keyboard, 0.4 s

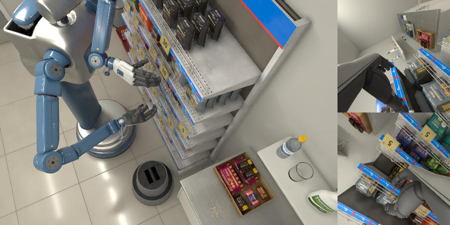R -65 1365 732, 59 -75 29, 68 66 32, 65, tips 21 23 177, 33 109 178, 9 109 178, -14 57 94, -30 56 84. L -49 1069 789, 91 20 38, -39 5 92, 136, tips 21 16 175, 30 -148 177, 6 -149 178, -18 -150 173, -40 -147 146. Camera 2550, 4 89 46, 100 -4 0

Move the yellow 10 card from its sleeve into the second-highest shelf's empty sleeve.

esc
